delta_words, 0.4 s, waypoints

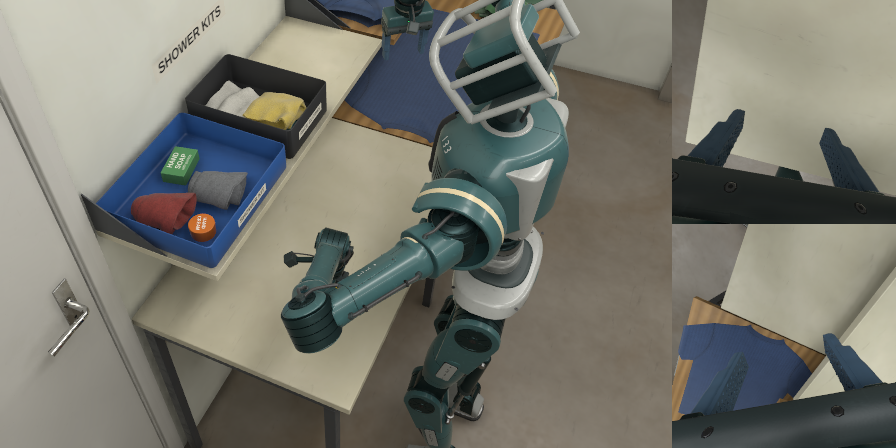R 155 1013 1432, -2 100 8, -96 0 -27, 80. L -42 1326 922, -12 99 5, 34 0 94, 80. Base. Camera 2255, -1 76 65, 100 1 0

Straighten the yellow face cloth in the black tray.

done
